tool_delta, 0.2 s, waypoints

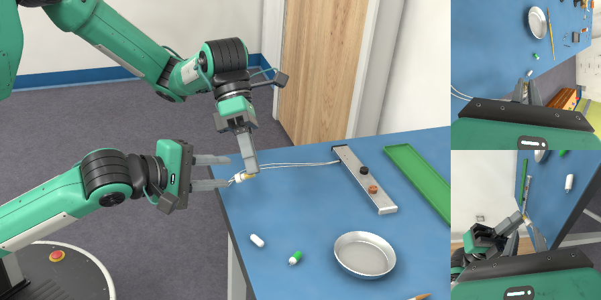R -6 521 689, 85 28 44, -11 92 -37, 31. L 50 516 697, 25 72 -64, -21 -61 -76, 11. Camera 610, 0 57 82, 100 0 0

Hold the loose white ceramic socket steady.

R500500500500500500500 L500500500500500500498
